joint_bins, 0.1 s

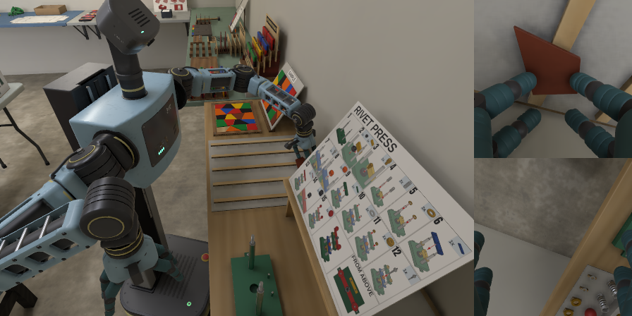R joints 111 113 -81 137 -74 115 163, 250 -403 229, -1 0 -100, 73 68 0, 112, tips 19 -66 131, 19 66 131, -19 66 131, -19 -66 131. L joints 77 52 -88 87 -111 78 168, 558 322 30, 18 16 -97, -65 76 0, 27, tips 19 22 131, 19 -22 131, -19 -19 130, -19 19 130. Torso joints 674. Base. Camera 486 -607 747, -18 75 -63, 97 23 0

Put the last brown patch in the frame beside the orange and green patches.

128 128 128 128 128 128 128 255 128 128 128 128 128 128 128 128 128 128 128 128 128 128 128 129 128 128 128 28 128 128 128 128 128 128 128 128 128 128 128 128 128 128 128 128
